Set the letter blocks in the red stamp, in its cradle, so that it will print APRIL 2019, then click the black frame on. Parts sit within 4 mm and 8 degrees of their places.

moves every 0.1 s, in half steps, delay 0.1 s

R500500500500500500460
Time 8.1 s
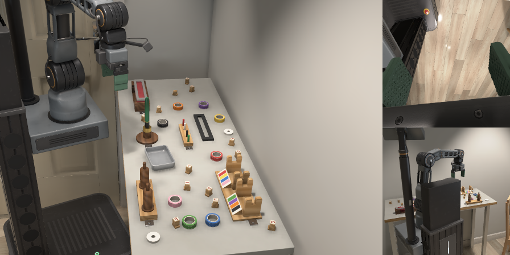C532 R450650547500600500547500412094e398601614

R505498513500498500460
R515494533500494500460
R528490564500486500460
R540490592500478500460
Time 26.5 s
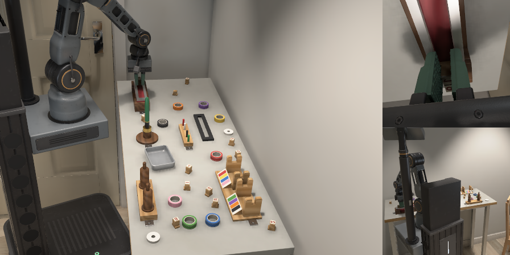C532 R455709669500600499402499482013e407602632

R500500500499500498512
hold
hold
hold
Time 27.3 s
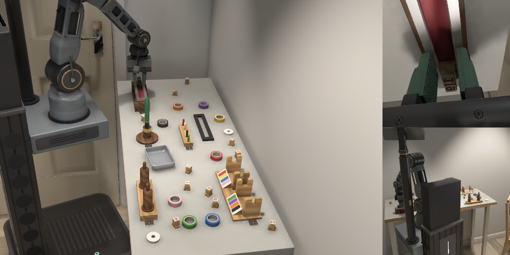C532 R455709669500600499402500482025e406602632

R501462497
R499440476
R497428445501498502512
R493434412
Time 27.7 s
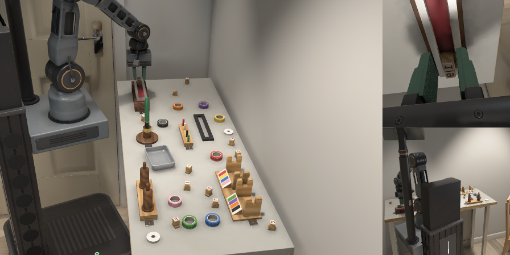C532 R455698664500600499402500482025e398601624

R492452387500498500500
R492472374500496500500
R491484368
R490490366498496501500
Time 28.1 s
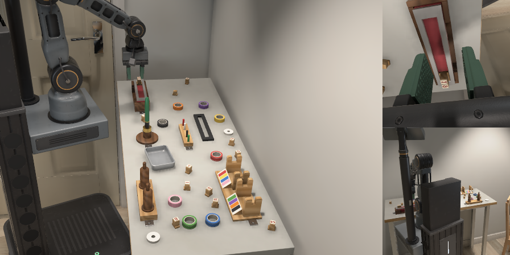C532 R454691643500600500402500480037e385601618

R490494366
R492498367497496499500
R491502365498496501500
R491502365498496501500
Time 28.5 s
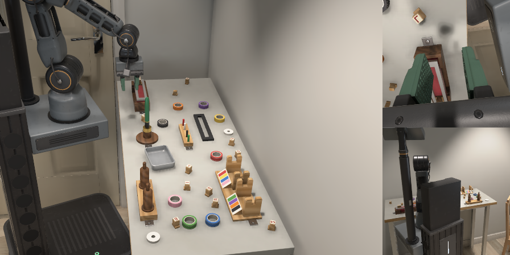C532 R451690615501600500403501477037e376602621

R491500365498496501500
R490500366498496501500
R489502364498496501500
R491502363497496499500
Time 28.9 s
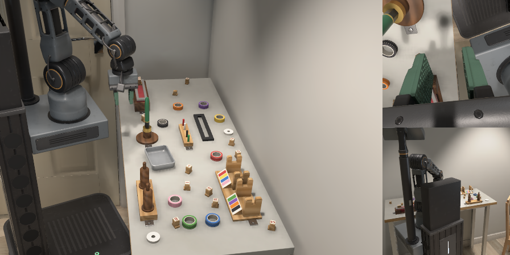C532 R449690588500600501403500474037e383601626

R492502362497496499500
R491502365498496501500
R491504365498496501500
R491504365498496501500
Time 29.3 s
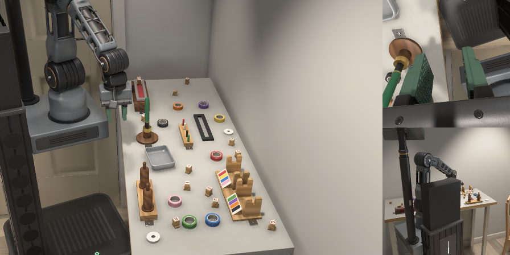C532 R447690560500600501404500472037e396601617

R490504366
R490506370498498501500
R492508378497498499500
R494512404
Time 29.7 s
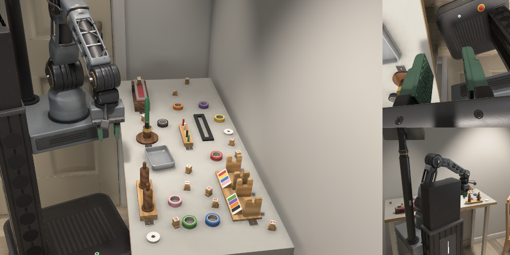C532 R445690532500600500405500470037e406604601

R497516437498498501500
R499514467
hold
hold
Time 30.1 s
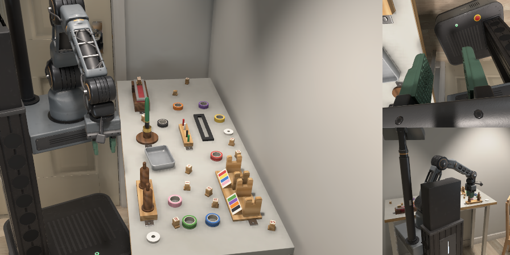C532 R444693521500600500405500469037e409609590

hold
hold
B500500504
B500500511
B500500519
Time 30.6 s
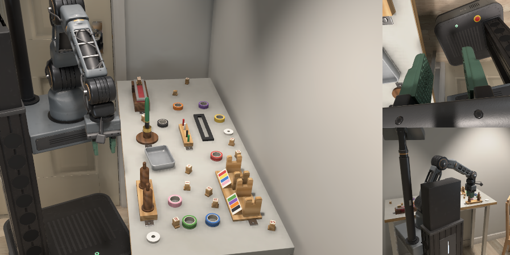C532 R445693521500600500405500468037e410609590

B501500526
B501500532
B501500538
B501500544
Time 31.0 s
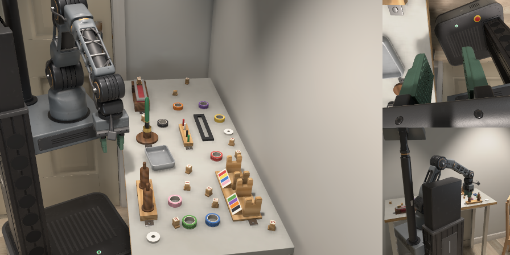C532 R451693526500600499407500462037e411609592

B501500550
R503500501 B501500556
B501500561
B501500566
